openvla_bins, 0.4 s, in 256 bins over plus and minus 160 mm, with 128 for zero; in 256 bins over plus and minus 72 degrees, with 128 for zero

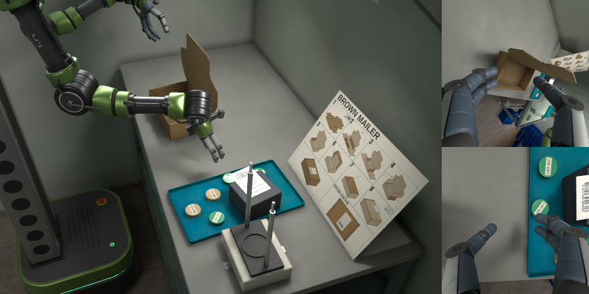R -28 12 1397, 31 71 63, 46 47 -75, 64, tips 0 -41 145, 12 40 147, -12 41 146. L -234 -441 1664, 53 82 24, 60 -16 -79, 60, tips 0 39 145, 12 -38 146, -12 -38 147. Base. Camera 1814, 0 -75 -66

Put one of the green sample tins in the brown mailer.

144 141 118 137 164 172 130 128 128 128 128 128 128 128 128 128 126 119 129 114 123 126 122 128 128 128 128 128 128 128 128 128 128 128 128
